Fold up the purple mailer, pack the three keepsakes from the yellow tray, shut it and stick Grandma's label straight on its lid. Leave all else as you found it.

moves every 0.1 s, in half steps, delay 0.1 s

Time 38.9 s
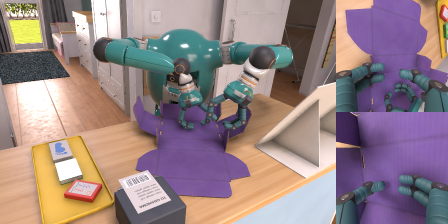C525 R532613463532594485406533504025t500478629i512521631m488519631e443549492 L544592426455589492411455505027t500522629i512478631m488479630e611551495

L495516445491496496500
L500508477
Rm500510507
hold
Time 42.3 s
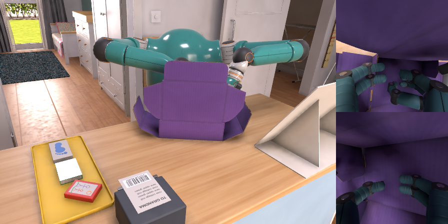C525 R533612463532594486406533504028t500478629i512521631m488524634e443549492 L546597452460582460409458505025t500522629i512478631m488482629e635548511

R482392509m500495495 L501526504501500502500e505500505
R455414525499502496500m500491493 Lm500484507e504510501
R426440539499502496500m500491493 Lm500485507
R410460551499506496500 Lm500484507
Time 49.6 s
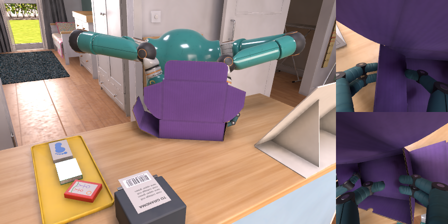C525 R505599461538590477410541514026t500478629i512521631m488521631e416544507 L549606452487584447401488505048t500533631i512468631m488468631e626540506

L503510489490500494500m500505500
Rm500505501 L505512488490498492500i500505500m500505500e492498494
L507510488490498492500t500500499i500505500m500499500
L507508488488500495500i500505500m500498500
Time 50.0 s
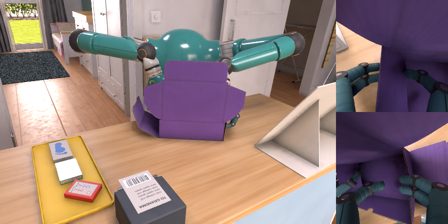C525 R504599461538590477410541514026t500478629i512521631m488521631e416544507 L550607450490581442400492505045t500534631i512472631m488472631e625541505

L507512488488500495500i500505500m500498500
L508510492488498493500i500505500
L507510496490498492500i500505500
L507508496494500493500t500499500i500505500
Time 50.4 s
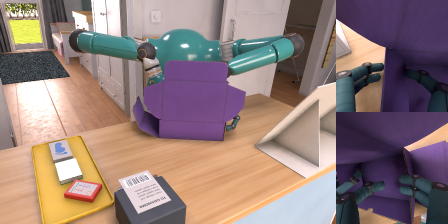C525 R504599461538590477410541514026t500478629i512521631m488521630e416544507 L552608449494575435400497505044t500535630i512478631m488470631e624542504

Rm500504502 L507508496498500494500i500505500
L510508497499500496500i500505500
L507508496i500505500
R499520498 L505508496i500505500
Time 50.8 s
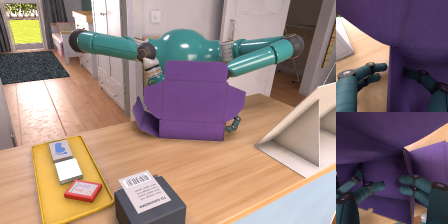C525 R504599461538590477410541514026t500478629i512521631m488521630e416544507 L553609449496574433400500505041t500535630i512484631m488470631e624543504

R499518498 L503508497i500505500
L501510498i500505500
R499516498i500509505 L501512498i500505500
R499514498m500503502 L501514498t500496500i500502499m500502500
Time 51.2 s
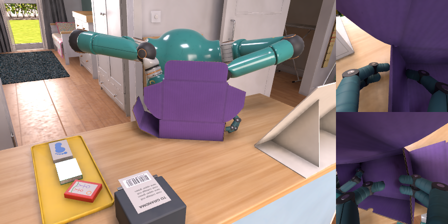C525 R505599461538590477410541514027t500478629i512521631m488522631e416544507 L554610449496574433400500505039t500535630i512489631m488470631e625543504

R499512498 L501516498t500489498i500506496m500507498
L501516498t500483495i500510493m500512496
Rm500501501 L501518498t500482493i500512492m500512495
Li500513493
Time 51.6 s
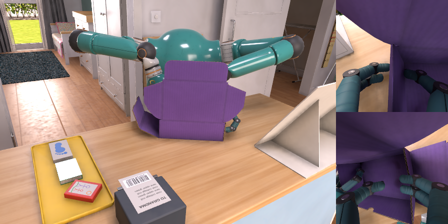C525 R505599461538590477410542514028t500478629i512522632m488523632e416544507 L553610449496575434400500505029t500530630i512489630m488478628e625543504

Ri500507503 L504518499t500484493i500518492m500508498
Rm500500501 Li500519492m500506500
Rm500499500 L501518498t500486494i500520491m500506500
Ri500506502 Lt500486494i500521491m500505500
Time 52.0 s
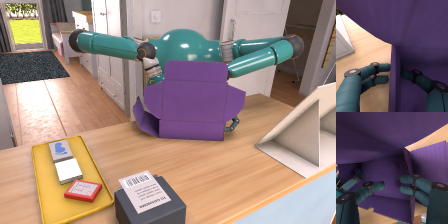C525 R505599461538590477410542514027t500478629i512522632m488522632e416544507 L554610449497575434400500504017t500523629i512491631m488487626e624543504

Rm500500499 Lt500486493i500521490m500504499
hold
hold
L498520499
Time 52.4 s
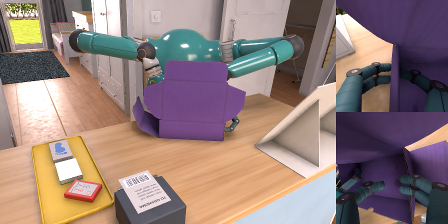C525 R505599461538590477410542514027t500478629i512522631m488521631e416544507 L554610449498575434400500504012t500521629i512493631m488491626e624543504

Ri500506503
L496522499t500487492i500518491m500501500
Ri500505502 L496524499
hold
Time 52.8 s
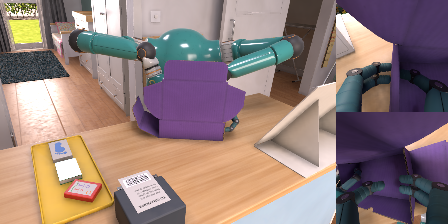C525 R505599461538590477410542514027t500478629i512522631m488521631e416544507 L554611448497575434400500504010t500520629i512493631m488492625e625543504

hold
hold
hold
hold
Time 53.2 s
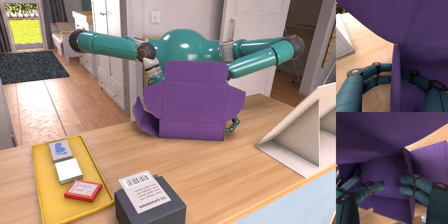C525 R505599461538590477410542514027t500478629i512522631m488521631e416544507 L554611448497575434400500504008t500518628i512494631m488492626e625544504

Lt500492495i500516492m500500501
Ri500504503 Lt500494496i500514493m500498501
L494524500t500495497i500513494m500497502
L494530500t500496498i500512495m500496502
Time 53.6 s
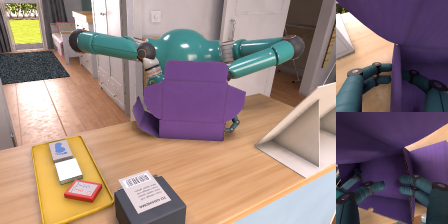C525 R505599461538590477410542514026t500478629i512522631m488521631e416544507 L555611448497575434400499504008t500518628i512494631m488491626e625544504

L494532500t500497498
L492532500t500498499i500511496
L492532500t500499499
Lm500499500
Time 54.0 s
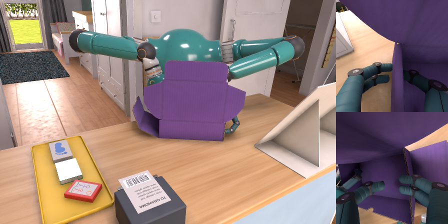C525 R505599461538590477410542514026t500478629i512521631m488521631e416544507 L555612448496576435400499505009t500517627i512495631m488488628e625544504

Li500510495
Lm500499500
L494528500t500499500i500508496
L494518500i500503499
L492508500t500501500i500499500e490498492
L491500498t500502500i500498500m500498500
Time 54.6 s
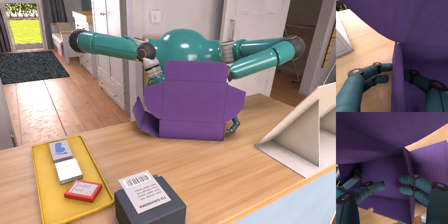C525 R505599461538590477410542514026t500478629i512521631m488521630e416544507 L555612449495576435400498505010t500518627i512495632m488487628e626544504

L494488500497500497500t500504500i500497500m500497500
L495460512517498495500t500504499i500496499m500495500
Rm500501500 L499430525538498496500t500507501i500488498m500494501e496468509
L491422536554500500500t500506502i500485497m500496502
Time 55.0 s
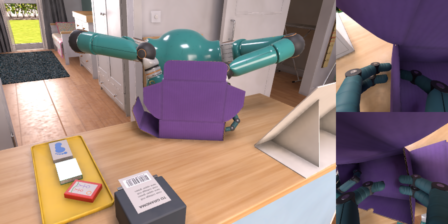C525 R504599461538590478410542514026t500478629i512521631m488521630e416544507 L554608450497580439400500506018t500522628i512490632m488484628e625540505

L482430542565500503500t500504503i500487498m500497502
Rm500501501 L464452537558504515500t500500501i500495499
L451482524543506530500t500496500i500500501m500499501
Ri500505502 L465510509526502526500t500495499i500502501
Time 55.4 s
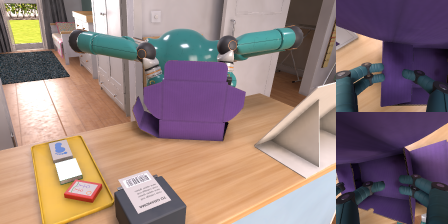C525 R505599461538590478410542514026t500478629i512521631m488520630e416544507 L550594459492597477400494506033t500528630i512477630m488479630e622535505

Rm500502502 L486526502510500514500t500496500
L496530499
L500528500
Ri500504502m500503502 L498532501
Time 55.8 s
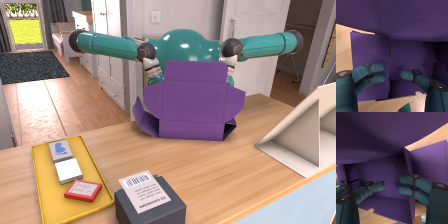C525 R505599461538590478410542514026t500478629i512522631m488520630e416544507 L546597461480597489402481505027t500523630i512478631m488480629e622539504

L498536501m500497504
Ri500503502 L496536501m500496506
Li500498503
Li500498504m500494508
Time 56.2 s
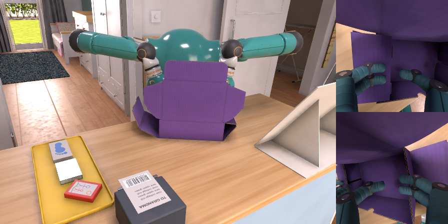C525 R505599461538590477410542514026t500478629i512522631m488520631e416544507 L546598461481597488402482505024t500523630i512481628m488482625e622539504

Li500497505m500494509
Rm500504501 Lt500502500i500495505m500490510
L494518502t500510500i500484505m500479510
R499516498i500502502 L494496502t500510500i500481505m500475510
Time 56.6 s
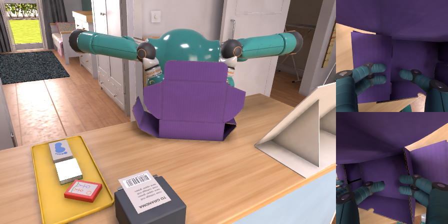C525 R505599461538590478410542514026t500478629i512522631m488520631e416544507 L546597461481598488402482506025t500523630i512480629m488482626e622539503

R498518501m500504502 L510478499500498515500i500481503m500474509e527492522
R500518500 L535462492496496532500i500489500m500478505
L555464489495496543500i500501498m500486501
R500518500 L566478492496498545500i500506498m500505497
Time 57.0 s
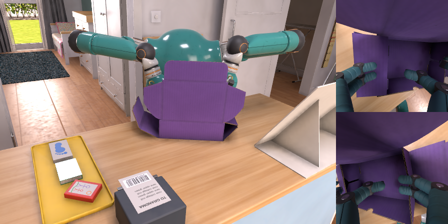C525 R504599461538590477410542514025t500478629i512520630m488520630e416544507 L548592461471595488404471505056t500532630i512461633m488458636e628539508

Ri500505503 L571498495498498544500m500512496
Rm500505503 L569516496499498544500i500504499m500513496
Ri500506503 L563534495499500544500
L553546496501500543500
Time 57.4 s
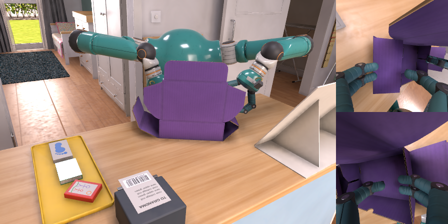C525 R504599461538590477410542514025t500478629i512519630m488520630e416544507 L562590460442580486418442504050t500533630i512467631m488465632e645546523

Ri500507503 L530552496502500539500
L505550496501500533500
L483536498500500523500
L466518499500500515500
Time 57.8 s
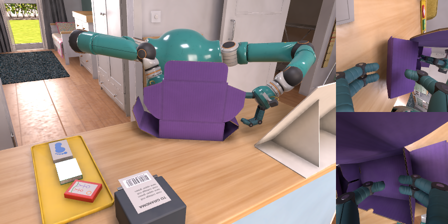C525 R505599461538590477410542514025t500478629i512520630m488521631e416544507 L568600459422561487439421503048t500533630i512468631m488468631e651553531

L459498501501500510500
L457482501500500508500e492498488
Ri500507504 L456476499e489490484
L458480499502500499500
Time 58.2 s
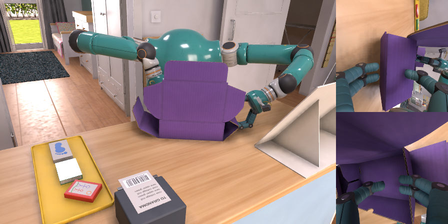C525 R504599461538590477410541514026t500478629i512521630m488521631e416544507 L560600460416553487446416503048t500533630i512468631m488468631e650556528

L461490500501500489500
L467498501499500475500
L475504501499500467500m500501499
L484510500499500465500
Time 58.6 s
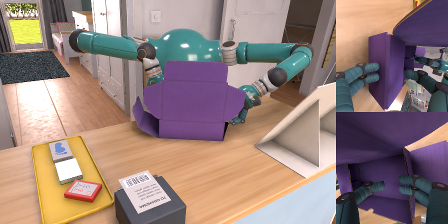C525 R505599461538590477410541514026t500478629i512521630m488521631e416544507 L553597460421560487439421503048t500533630i512468631m488467631e647552524

L488514493493494458500m500502500
L488518487482488449500
L488520480473486445500
Ri500507504 L492522477468484444500e445456459
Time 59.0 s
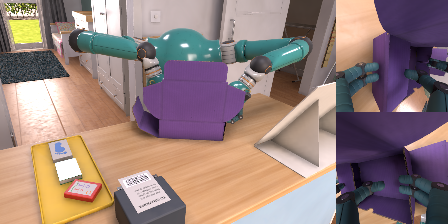C525 R505599461538590477410541514026t500478629i512521630m488521631e416544507 L550600459444580479417444504048t500533630i512468631m488468630e641545517

L493526475465486447500
L493526475461490448500
Rm500505502 L495518481472494464500
L497508490488496485500
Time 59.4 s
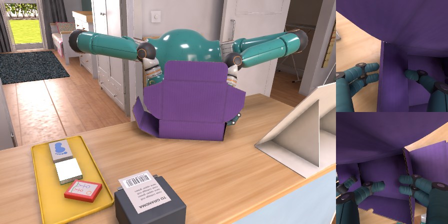C525 R504599461538590477410541514026t500478629i512521630m488521631e416544507 L549605454481586453402481506048t500533630i512468631m488468631e628538508

hold
Ri500507504
Lt500500499
hold
